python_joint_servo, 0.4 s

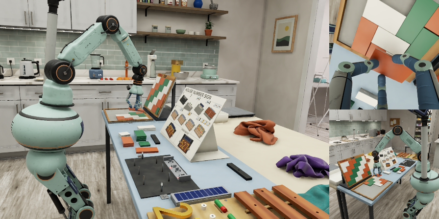R joints -20 35 102 2 44 26, 429 176 892, -14 2 -99, 98 -13 -14, 37, tips 0 -20 143, 28 11 146, -28 10 146. Torso joints 290. Base. Camera -56 -1372 1232, 41 89 -21, 91 -41 3
arm.servo_j([-0.342, 0.604, 1.776, 0.034, 0.771, 0.452])
arm.gripper.move(0.037)
arm.move_thumb(0.000, -0.020, 0.143)
arm.move_index(0.028, 0.011, 0.146)
arm.move_middle(-0.028, 0.010, 0.146)
torso.move(0.290)
base.move(0.000, 0.000, 0.000)

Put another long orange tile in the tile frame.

arm.servo_j([-0.514, 0.788, 1.459, 0.033, 0.896, 0.613])
arm.gripper.move(0.022)
arm.move_thumb(0.000, -0.021, 0.143)
arm.move_index(0.012, 0.007, 0.141)
arm.move_middle(-0.012, 0.007, 0.141)
